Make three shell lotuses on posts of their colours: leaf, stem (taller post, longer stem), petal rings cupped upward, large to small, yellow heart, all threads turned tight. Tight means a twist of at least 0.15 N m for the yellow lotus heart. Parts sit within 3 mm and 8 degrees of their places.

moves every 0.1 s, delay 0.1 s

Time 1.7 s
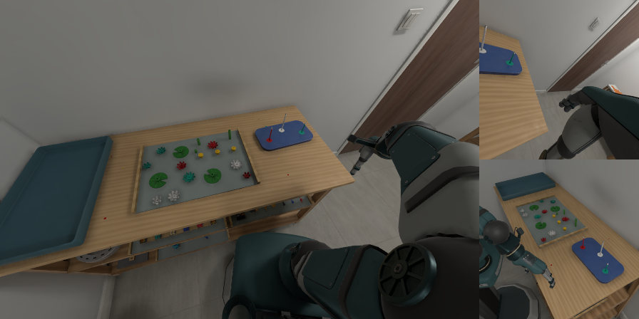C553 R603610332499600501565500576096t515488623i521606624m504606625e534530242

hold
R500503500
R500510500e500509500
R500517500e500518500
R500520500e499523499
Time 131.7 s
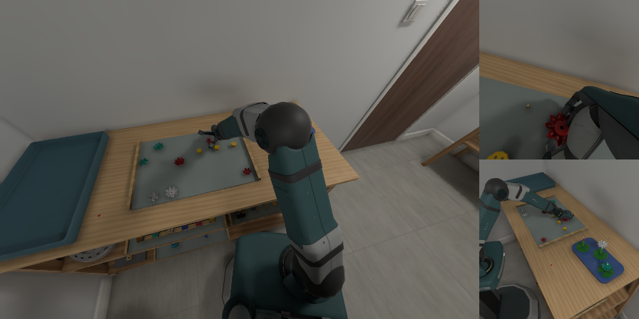C553 R461650394458591500501500600032t516514609i515579609m506543574e519549304

hold
hold
Rt501504497i501495498
hold
Rt501504498
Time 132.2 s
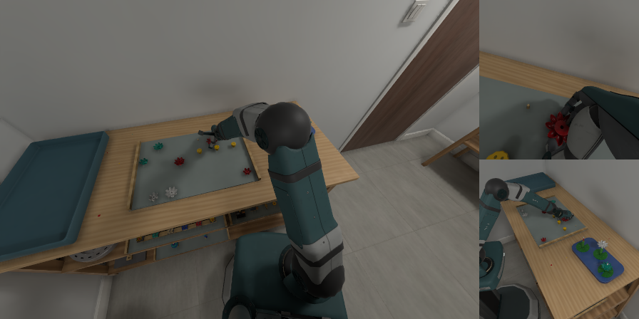C553 R461651394458591500502500600029t516517607i516577608m506543574e518549304

Rt500501500i500499500
Rt499502499i500497499m500500499
Rt500505499i501495499m500500497
Rt500506499i501494498
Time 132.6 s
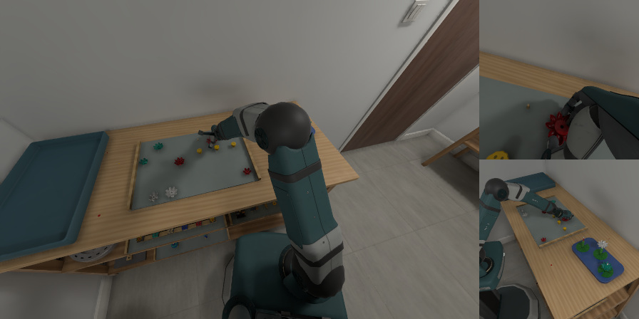C553 R461650394458591500502500600027t517518607i516576608m506543574e519549304

Rm500500497
Rm500500497
Rm500500497
Rm500500497
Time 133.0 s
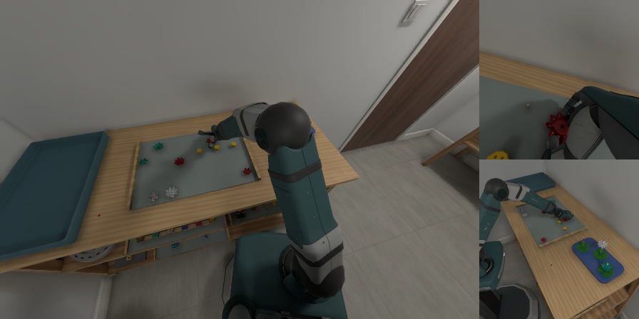C553 R461650394458591500502500600026t516518607i516575607m506543569e519549304

hold
R500499500m500500497
R500496500
R500492500m500500497
R500488500
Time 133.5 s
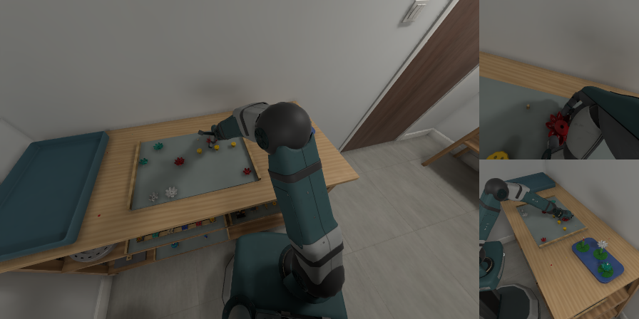C553 R461650394458591500502500600026t516518607i516575607m506544565e519549303

R500485500
R500485500m500501499
R500488500
R500494500
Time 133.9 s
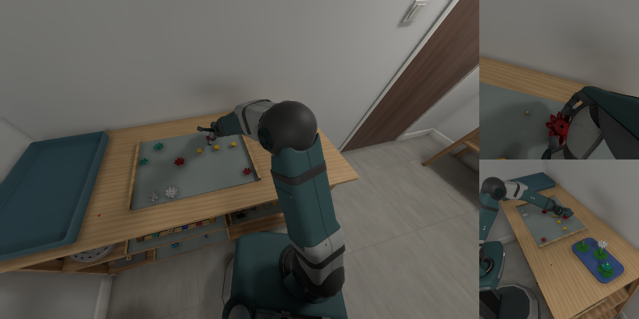C553 R461644394458591501502500600027t516518607i516575607m506544563e520546301

hold
hold
R504494500
R510487501500501500500
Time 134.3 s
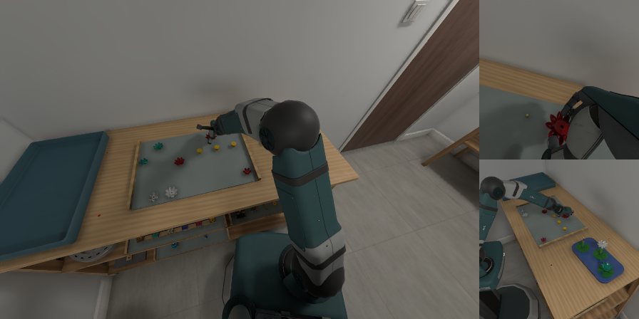C553 R461642394458591500502500600027t516518607i516575607m506544563e521546300

R521483502500503500500
R530483503500505500500
R542483504500507499500
R550483505500508499500
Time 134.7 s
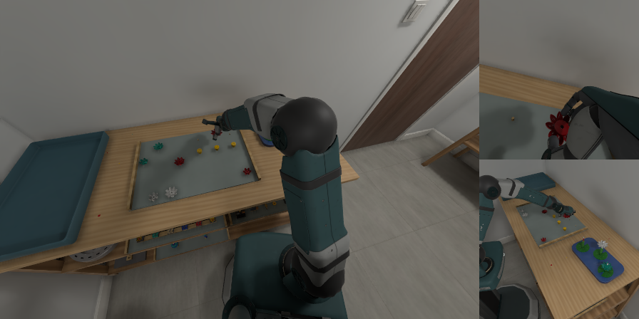C553 R473635395459591503508500600027t516518607i516575607m506544563e526542296

R556484506500509499500
R560484507500509498500
R563484508499510498500
R564484507499510498500
